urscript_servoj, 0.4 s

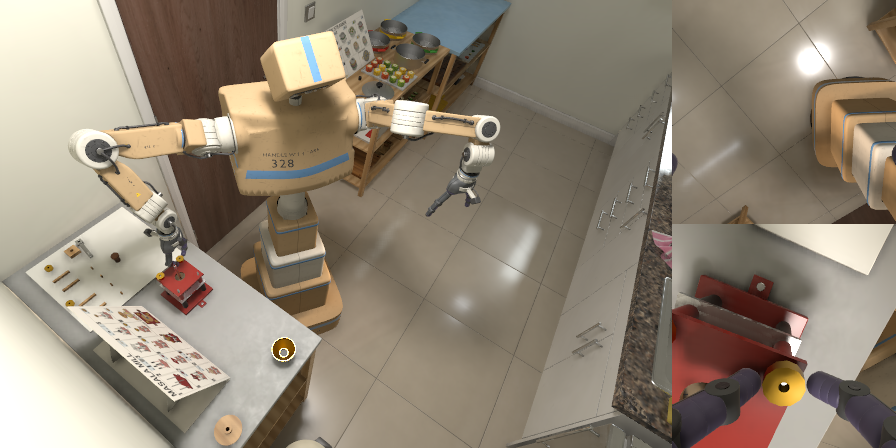R joints -33 118 -25 135 -28 -16 -18, 161 -453 146, 0 1 -100, -82 57 1, 27, tips 0 -22 146, 0 22 147. L joints 126 -13 104 91 84 35 -76, 385 414 402, 0 0 -100, 0 -100 0, 126, tips 0 75 146, 0 -74 147. Torso joints 641. Base. Camera 955 -293 1305, -54 29 -79, 34 93 10
servoj([-0.5714, 2.0558, -0.4300, 2.3497, -0.4844, -0.2855, -0.3167]) # right
rq_move(199) # right
set_thumb([0.000, -0.022, 0.146]) # right
set_index([0.000, 0.022, 0.147]) # right
servoj([2.1963, -0.2224, 1.8198, 1.5924, 1.4634, 0.6025, -1.3262]) # left
rq_move(0) # left
set_thumb([0.000, 0.075, 0.146]) # left
set_index([0.000, -0.074, 0.147]) # left
set_torso([0.641])
set_base([0.000, 0.000, 0.0000])

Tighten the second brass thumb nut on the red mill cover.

servoj([-0.5644, 2.0525, -0.4330, 2.3523, -0.4885, -0.2857, -0.2387]) # right
rq_move(239) # right
set_thumb([0.000, -0.017, 0.146]) # right
set_index([0.000, 0.017, 0.147]) # right
